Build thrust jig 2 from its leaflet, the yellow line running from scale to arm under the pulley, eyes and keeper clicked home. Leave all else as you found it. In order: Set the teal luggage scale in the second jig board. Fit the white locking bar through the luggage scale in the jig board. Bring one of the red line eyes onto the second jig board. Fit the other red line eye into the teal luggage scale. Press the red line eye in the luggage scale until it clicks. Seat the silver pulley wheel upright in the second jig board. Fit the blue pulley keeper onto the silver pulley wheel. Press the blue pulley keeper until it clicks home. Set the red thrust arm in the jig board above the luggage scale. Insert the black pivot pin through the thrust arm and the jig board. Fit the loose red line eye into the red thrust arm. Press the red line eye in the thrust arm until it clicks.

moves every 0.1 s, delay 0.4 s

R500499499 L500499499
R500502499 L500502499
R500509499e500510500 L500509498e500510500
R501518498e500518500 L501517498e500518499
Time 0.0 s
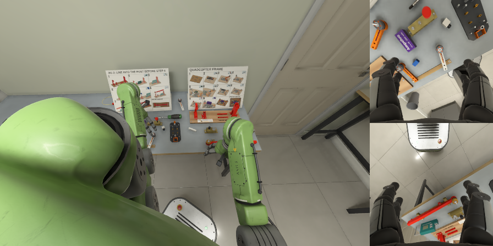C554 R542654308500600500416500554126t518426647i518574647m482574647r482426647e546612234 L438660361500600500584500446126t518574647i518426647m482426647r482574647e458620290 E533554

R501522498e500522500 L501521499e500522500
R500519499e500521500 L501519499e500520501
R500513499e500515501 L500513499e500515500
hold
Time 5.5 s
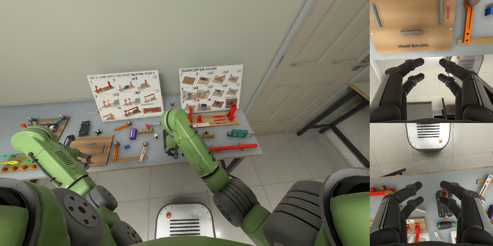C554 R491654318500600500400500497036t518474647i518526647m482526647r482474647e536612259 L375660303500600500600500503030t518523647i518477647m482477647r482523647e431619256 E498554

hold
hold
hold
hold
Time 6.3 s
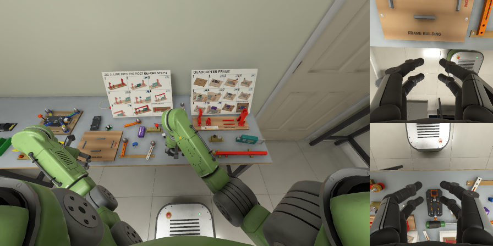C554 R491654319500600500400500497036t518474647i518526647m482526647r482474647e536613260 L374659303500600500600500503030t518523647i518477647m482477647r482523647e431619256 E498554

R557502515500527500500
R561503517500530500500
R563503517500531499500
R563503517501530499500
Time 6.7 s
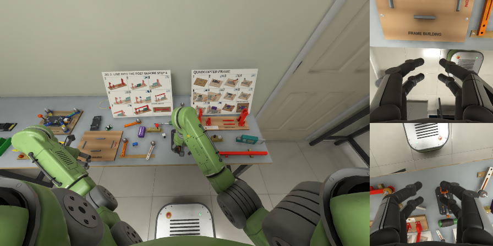C554 R502655322500600499401500515036t518474647i518526647m482526647r482474647e539613259 L375659303500600500600500503030t518523647i518477647m482477647r482523647e431619256 E498554

R562502517501530499500e509502506
R562502517500530499500e510500511
R563502517500531499500e511499516
R563503517500531499500
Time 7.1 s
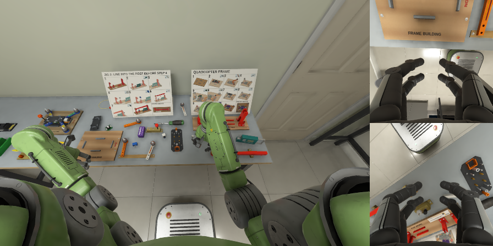C554 R530656330499600500419499559036t518474647i518526647m482526647r482474647e545616258 L374659303500600500600500503030t518523647i518477647m482477647r482523647e431619256 E498554

R563502517500530499500
R563502518500530499500
R563502518501531498500
R562502517501530498500
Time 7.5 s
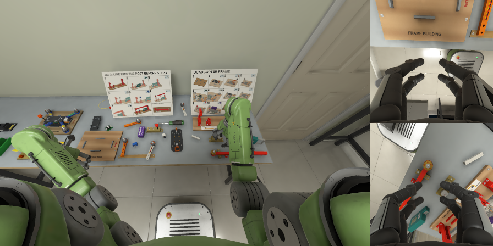C554 R555657337499600499453500588036t518474647i518526647m482526647r482474647e550616264 L374659303500600500600500503030t518523647i518477647m482477647r482523647e431619256 E498554

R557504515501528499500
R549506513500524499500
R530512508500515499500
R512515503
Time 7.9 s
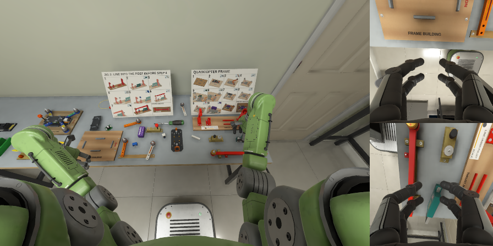C554 R581658344499600500495500600036t518474647i518526647m482526647r482474647e558617274 L374659303500600500600500503030t518523647i518477647m482477647r482523647e431619256 E498554

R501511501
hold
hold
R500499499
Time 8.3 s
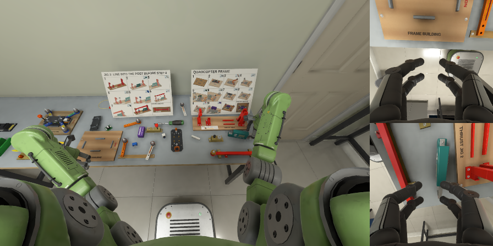C554 R594662348499600499518501598036t518474647i518526647m482526647r482474647e564618280 L374659303500600500600500503030t518523647i518477647m482477647r482523647e430619256 E498554

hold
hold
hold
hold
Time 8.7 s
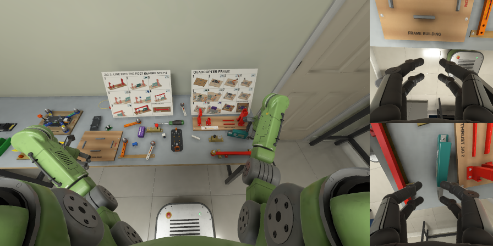C554 R595664348500600500517500598036t518474647i518526647m482526647r482474647e564620280 L374659303500600500600500503030t518523647i518477647m482477647r482523647e431619256 E498554

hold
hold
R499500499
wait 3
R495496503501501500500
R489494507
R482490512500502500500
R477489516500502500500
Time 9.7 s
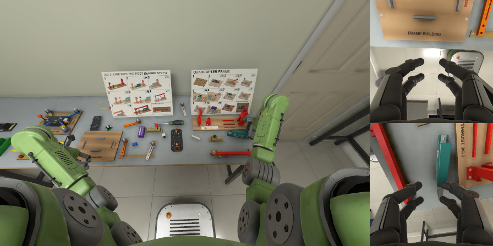C554 R594664348500600500517500598036t518474647i518526647m482526647r482474647e564620280 L374659303500600500600500503030t518523647i518477647m482477647r482523647e431619256 E498554

R476492517500503500500
R479499514
R488505508
R496510502501500501500
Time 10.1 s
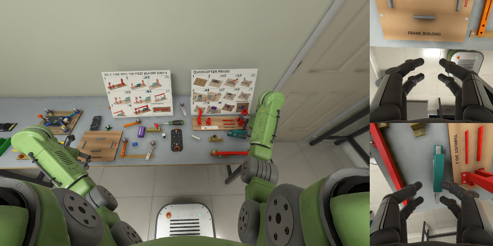C554 R589661352500600500520500598036t518474647i518526647m482526647r482474647e563619282 L374659303500600500600500503030t518523647i518477647m482477647r482523647e431619256 E498554

hold
R501503498
hold
R500500499
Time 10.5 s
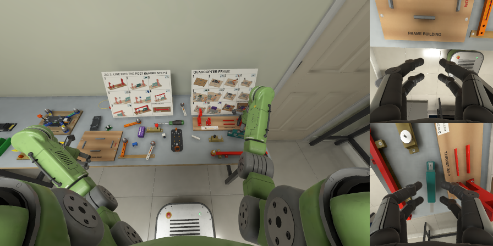C554 R582662357500600500522500598036t518474647i518526647m482526647r482474647e561618286 L374659303500600500600500503030t518523647i518477647m482477647r482523647e431619256 E498554

hold
R500499499
hold
hold
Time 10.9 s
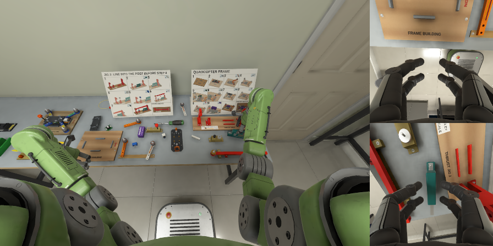C554 R582663357500600500522500598036t518474647i518526647m482526647r482474647e561620285 L374659303500600500600500503030t518523647i518477647m482477647r482523647e431619256 E498554

R501506499
R501513499e499503500
R501519499e499505498
R501521499
R501519499500500499500
R500513499
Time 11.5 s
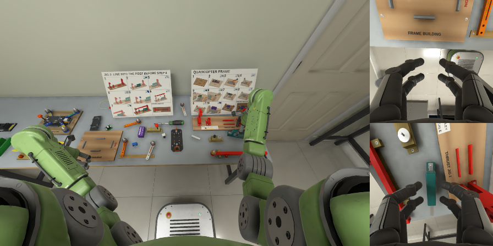C554 R582666357500600500522500598036t518474647i518526647m482526647r482474647e561621285 L374659303500600500600500503030t518523647i518477647m482477647r482523647e431619256 E498554

R500507499
hold
hold
Rt500503500i500497500m500497500r500503500
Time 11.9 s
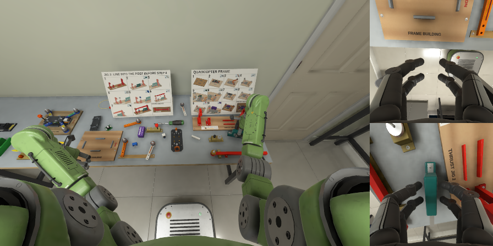C554 R582673357500600500522500598036t518474647i518526647m482526647r482474647e560623284 L374659303500600500600500503030t518523647i518477647m482477647r482523647e431619256 E498554

Rt500505500i500495500m500495500r500505500
Rt500505500i500495500m500495500r500505500
Rt500505500i500495500m500495500r500506500
Rt500505500i500495500m500495500r500506500
Rt500505500i500495500m500495500r500506500
Rt500505500i500494500m500494500r500506500
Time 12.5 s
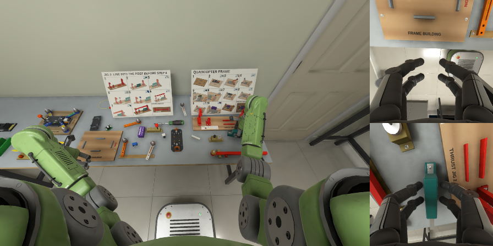C554 R582675357501600500522500598029t518478647i518523647m482523647r482477647e560624284 L374659303500600500600500503030t518523647i518477647m482477647r482523647e431619256 E498554

Rt500506498i500491497m500491497r500509497
R500500499t500518491i500474487m500474487r500527487
Rt500529483i500460474m500460474r500541473
Rt500532481i500456470m500456470r500544469
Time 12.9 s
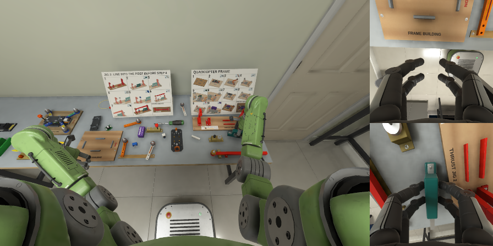C554 R582674357501600500522500598020t518482647i518518647m482518647r482482647e560624284 L374659303500600500600500503030t518523647i518477647m482477647r482523647e431619256 E498554

Ri500457472m500457472
Rr500543471
hold
hold
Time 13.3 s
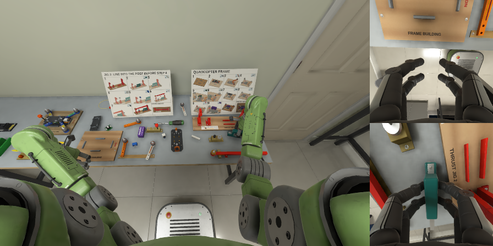C554 R582675357500600500522500598016t518484646i518516646m482516646r482484646e560624284 L374659303500600500600500503030t518523647i518477647m482477647r482523647e431619256 E498554

R500490499
R499479499
R494469500500497500500
R485465501500492500500
R470467507500486500500
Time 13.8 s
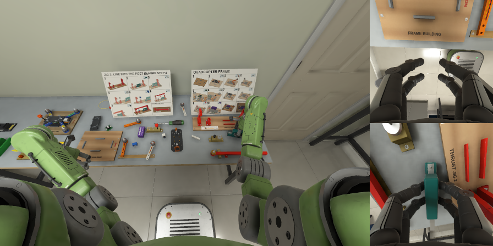C554 R582674357501600500521500598016t518484646i518516646m482516646r482484646e560623284 L374659303500600500600500503030t518523647i518477647m482477647r482523647e431619256 E498554

R459476516499482500500
R462487532499487500500
R473496546500494501500
R487507548
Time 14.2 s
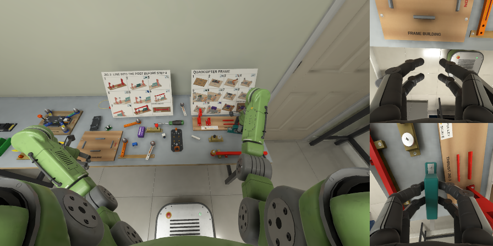C554 R578662358501600501514499599016t518484646i518516646m482516646r482484646e559619285 L374659303500600500600500503030t518523647i518477647m482477647r482523647e431619256 E498554

R498514541
R503517525
R503516509
R502510500
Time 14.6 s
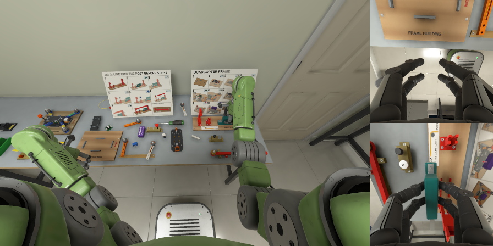C554 R564659375500600499498501600016t518484646i518516646m482516646r482484646e555611300 L374659303500600500600500503030t518523647i518477647m482477647r482523647e431619256 E498554

hold
hold
hold
hold
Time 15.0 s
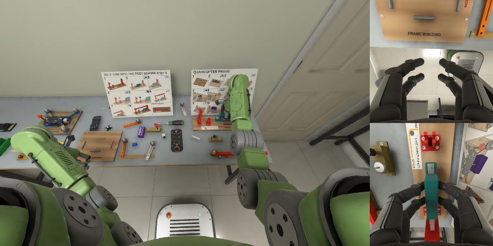C554 R564665381500600499498501600016t518484646i518516646m482516646r482484646e555611305 L374659302500600500600500503030t518523647i518477647m482477647r482523647e431619255 E498554

hold
hold
hold
hold
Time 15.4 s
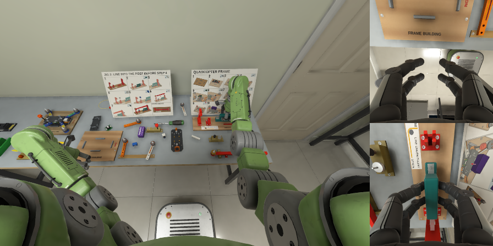C554 R564665382500600500498500600016t518484646i518516646m482516646r482484646e555611305 L374659303500600500600500503030t518523647i518477647m482477647r482523647e431619255 E498554

R500506499501500499500
R501512498502499499500
R504514498501499499500
R509511499
R515506499
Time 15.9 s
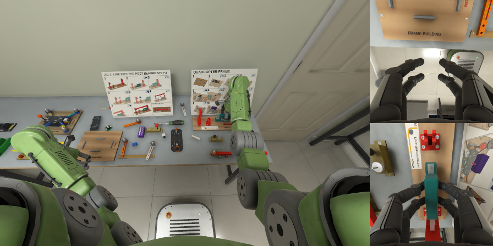C554 R564665382500600500498500600016t518484646i518516646m482516646r482484646e555611305 L374659303500600500600500503030t518523647i518477647m482477647r482523647e431619255 E498554

R520501499
R520499499
R517499499
R512499499
